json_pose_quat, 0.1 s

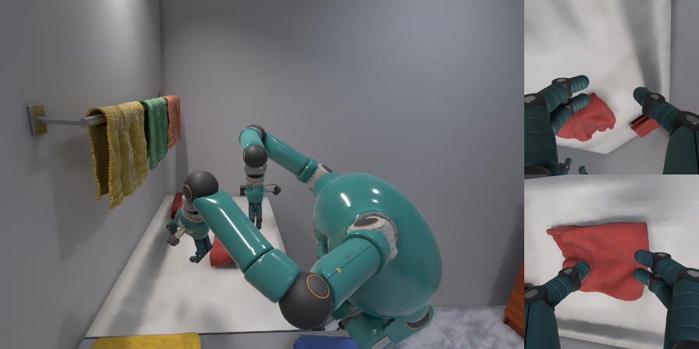R 388 -10 928, -5 -19 -98, -2 98 -19, 49, tips 0 -34 145, 12 33 146, -12 33 147. L 581 181 939, 21 -43 -88, 81 -42 40, 49, tips 0 33 145, 12 -33 146, -12 -33 146. Base. Camera 474 868 1356, -11 -95 -29, -99 10 6
{"right": {"position": [0.388, -0.010, 0.928], "rotation": [0.024, 0.008, -0.995, 0.093], "gripper": 0.049, "thumb": [0.000, -0.034, 0.145], "index": [0.012, 0.033, 0.146], "middle": [-0.012, 0.033, 0.147]}, "left": {"position": [0.581, 0.181, 0.939], "rotation": [0.248, 0.843, 0.478, -0.017], "gripper": 0.049, "thumb": [0.000, 0.033, 0.145], "index": [0.012, -0.033, 0.146], "middle": [-0.012, -0.033, 0.146]}, "base": [0.000, 0.000, 0.000]}

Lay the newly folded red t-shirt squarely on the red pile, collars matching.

{"right": {"position": [0.386, -0.005, 0.920], "rotation": [0.016, 0.006, -0.995, 0.097], "thumb": [0.000, -0.034, 0.146], "index": [0.012, 0.033, 0.147]}, "left": {"position": [0.573, 0.165, 0.934], "rotation": [0.232, 0.879, 0.417, -0.014], "gripper": 0.050, "thumb": [0.000, 0.034, 0.145]}}
